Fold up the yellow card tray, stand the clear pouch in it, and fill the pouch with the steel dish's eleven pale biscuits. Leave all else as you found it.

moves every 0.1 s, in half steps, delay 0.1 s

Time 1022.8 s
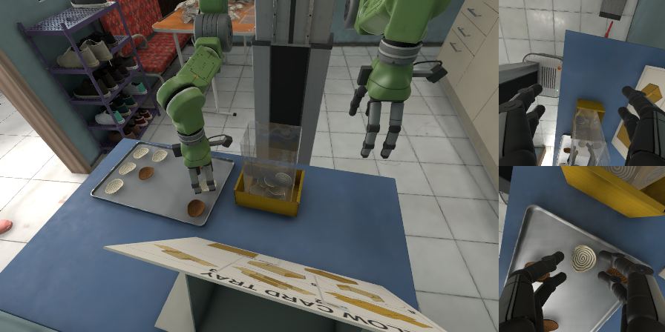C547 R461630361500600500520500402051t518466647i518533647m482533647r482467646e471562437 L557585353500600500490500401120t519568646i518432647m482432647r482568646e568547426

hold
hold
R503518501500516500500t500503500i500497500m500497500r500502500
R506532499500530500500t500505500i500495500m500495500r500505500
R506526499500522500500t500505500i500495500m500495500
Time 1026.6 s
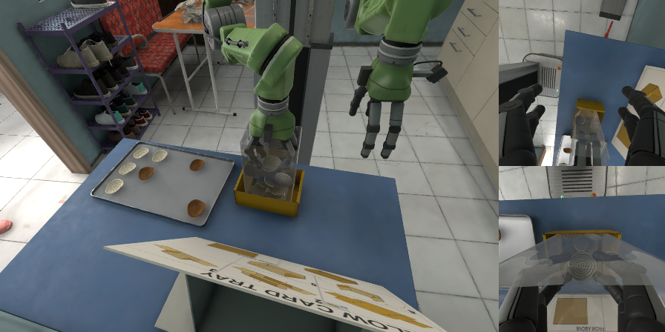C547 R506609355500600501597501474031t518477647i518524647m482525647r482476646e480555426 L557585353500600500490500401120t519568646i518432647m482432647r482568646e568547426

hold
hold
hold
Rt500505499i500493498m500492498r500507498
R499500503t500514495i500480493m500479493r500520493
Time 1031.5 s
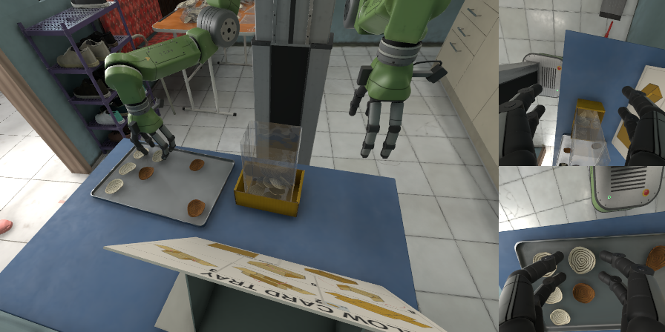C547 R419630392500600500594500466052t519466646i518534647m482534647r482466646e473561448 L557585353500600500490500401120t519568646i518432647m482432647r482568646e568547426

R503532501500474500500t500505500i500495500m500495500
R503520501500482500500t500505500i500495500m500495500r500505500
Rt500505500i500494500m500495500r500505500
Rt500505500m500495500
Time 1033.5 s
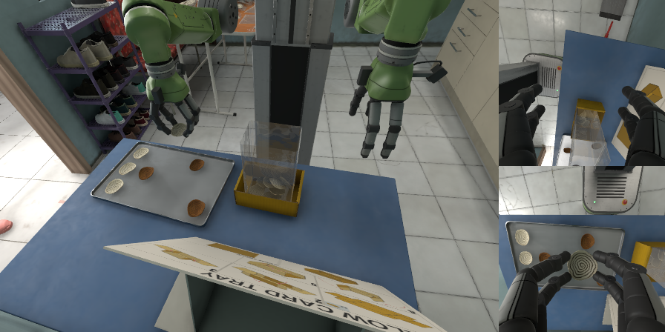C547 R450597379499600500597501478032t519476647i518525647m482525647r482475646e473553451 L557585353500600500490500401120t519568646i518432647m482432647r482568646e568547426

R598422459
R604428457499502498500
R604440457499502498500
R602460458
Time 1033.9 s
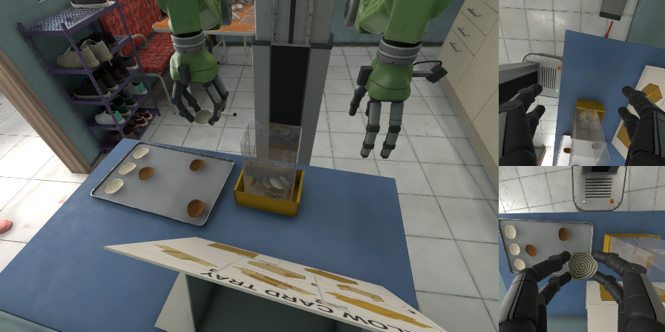C547 R470582370499600500597501476032t519476647i518525647m482525647r482475646e472547444 L557585353500600500490500401120t519568646i518432647m482432647r482568646e568547426

R600478459501502497500
R599490457
R599498457498502496500
R600506459
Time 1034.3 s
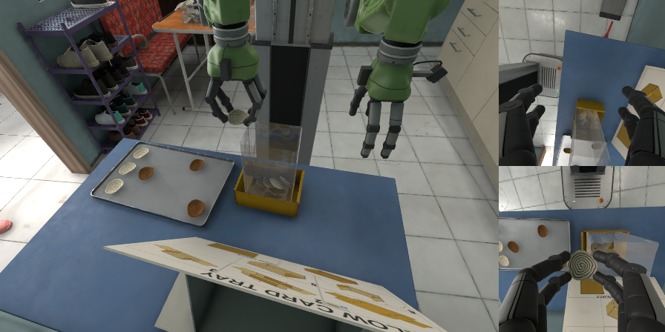C547 R491578361499600501597501475032t519476647i518525647m482525647r482475646e475543432 L557585353500600500490500401120t519568646i518432647m482432647r482568646e568547426

R588522465
R557558479499502498500
R525590491
R506604499
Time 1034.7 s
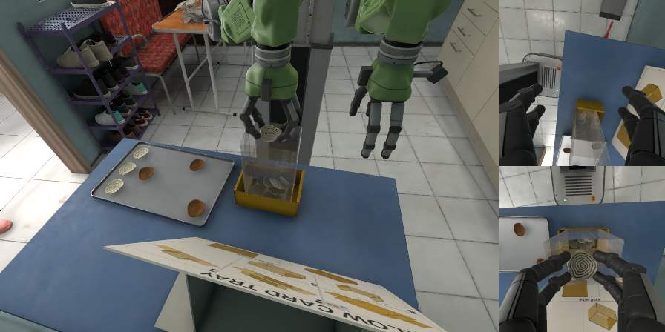C547 R506587355499600501596501473032t519476646i518525647m482525647r482475646e481548423 L557585353500600500490500401120t519568646i518432647m482432647r482568646e568547426

R501602502
R499590503
R499566503
R499536503
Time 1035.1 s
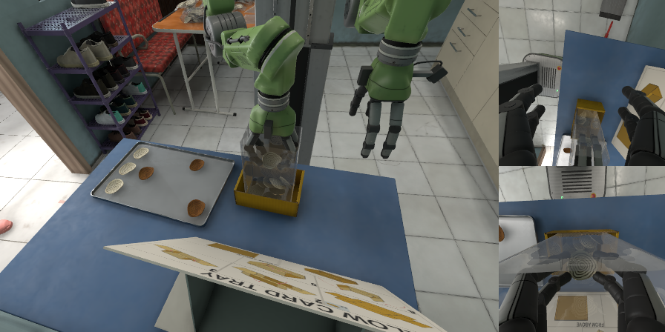C547 R507606355500600501596501473032t519476646i518525647m482525647r482475646e481559424 L557585353500600500490500401120t519568646i518432647m482432647r482568646e568547426

hold
hold
hold
hold
hold
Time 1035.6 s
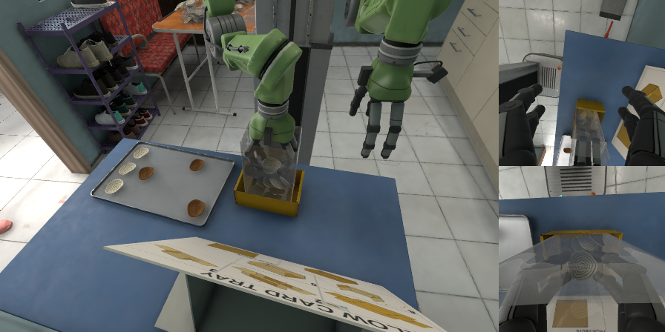C547 R507609355500600500596500473032t519476646i518525647m482525647r482475646e480560426 L557585353500600500490500401120t519568646i518432647m482432647r482568646e568547426

hold
R497498504
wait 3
R500498500m500497499
R500494500t500498500i500501500m500501500r500498500
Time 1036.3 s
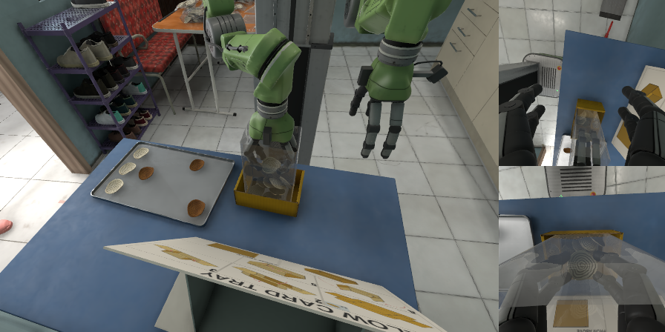C547 R506609355500600500596500473032t519476646i518525647m482525647r482475646e480560426 L557585353500600500490500401120t519568646i518432647m482432647r482568646e568547426

R499488503t500492500i500507500m500507500r500493500
R499476503t500489500i500510500m500510500r500490500
R499438503i500509500
R498398501
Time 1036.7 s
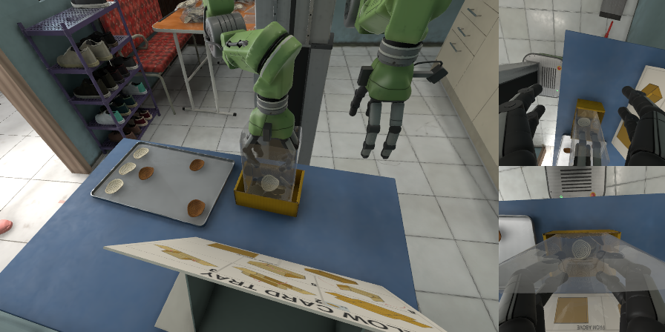C547 R506605355500600500596500473048t519467647i518532647m482532647r482468646e480560426 L557585353500600500490500401120t519568646i518432647m482432647r482568646e568547426

R496384502
R496390502
R468414503503486501500
R425446508503464501500
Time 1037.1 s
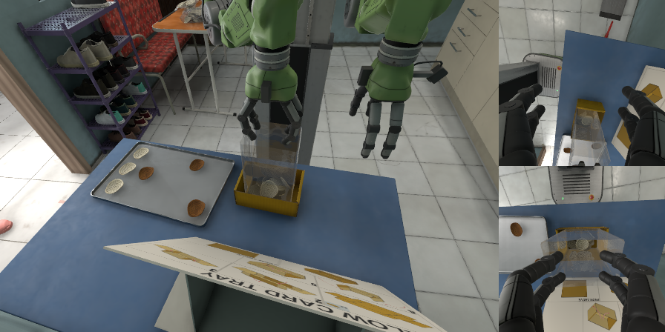C547 R505582355500600499597499474054t519465647i518535647m482535647r482465646e481550423 L557585353500600500490500401120t519568646i518432647m482432647r482568646e568547426

R391476512500450500500
R376492513500444500500
R373504512501444502500
R375514512501444502500
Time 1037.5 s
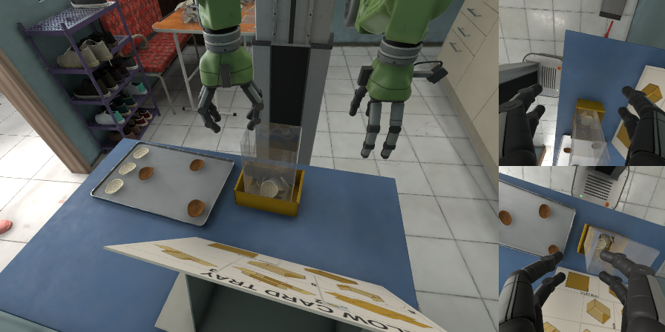C547 R483578357501600500600499510054t519465647i518535647m482535647r482465646e475542428 L557585353500600500490500401120t519568646i518432647m482432647r482568646e568547426

R378528512499446503500
R379544511499450503500
R382556512499454503500
R382562512499454503500
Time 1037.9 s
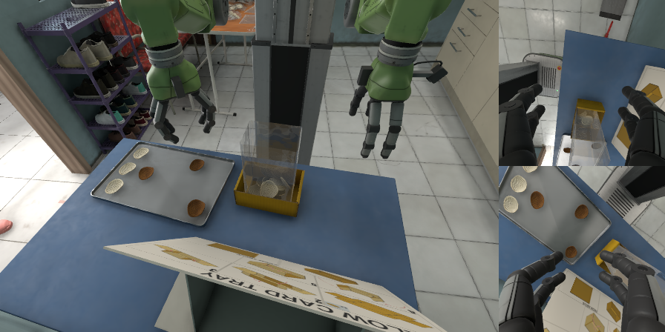C547 R458585359501600500589499546054t519465647i518535647m482535647r482465646e470542432 L557585353500600500490500401120t519568646i518432647m482432647r482568646e568547426

R385562513499454503500
R386562510499456503500
R386564510499456503500
R387564512499454503500
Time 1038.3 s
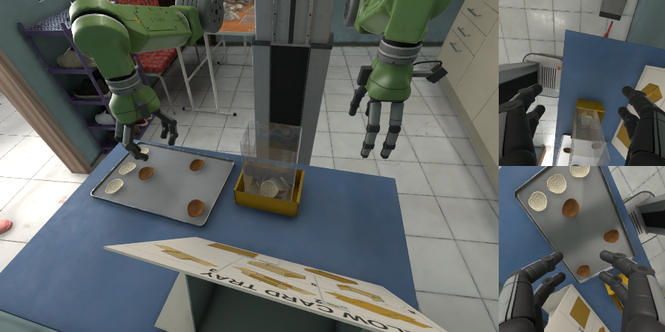C547 R433598361501600501570499572054t519465647i518535647m482535647r482465646e465546430 L557585353500600500490500401120t519568646i518432647m482432647r482568646e568547426

R387562512499454503500
R384562511497454504500
R386564510497454504500
R390568510498454501500
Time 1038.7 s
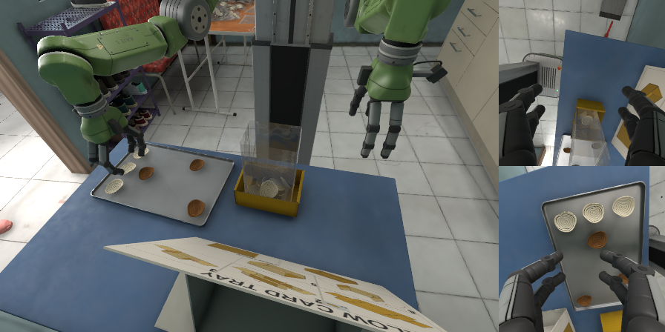C547 R410611363501600501542499591054t519465647i518535647m482535647r482465646e456547425 L557585353500600500490500401120t519568646i518432647m482432647r482568646e568547426

R414572509498464501500
R447576507497480504500
R478562505
R495536503
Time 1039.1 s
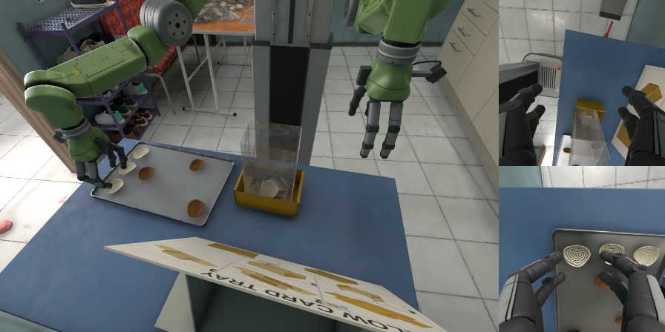C547 R394627364501600501522499598054t519465647i518535647m482535647r482465646e446547419 L557585353500600500490500401120t519568646i518432647m482432647r482568646e568547426

R502514499
R503504501
hold
hold
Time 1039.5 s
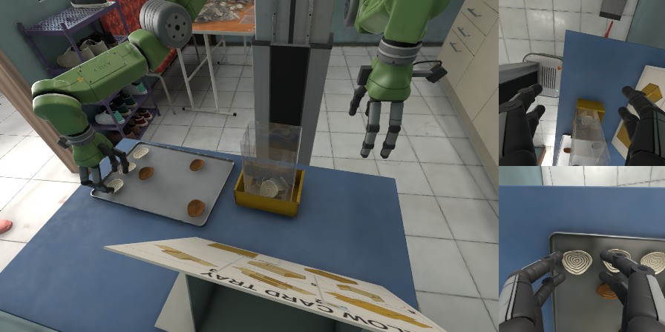C547 R394630364500600500522500598054t519465647i518535647m482535647r482465646e445549419 L557585354500600500490500401120t519568646i518432647m482432647r482568646e568547426

hold
hold
R503498501
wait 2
R502498499
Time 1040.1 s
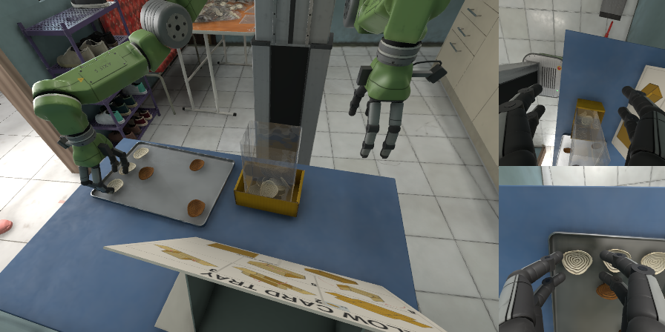C547 R394630364500600500522500598054t519465647i518535647m482535647r482465646e445549419 L557585353500600500490500401120t519568646i518432647m482432647r482568646e568547426

R503504492
R501510486
R502508490
hold
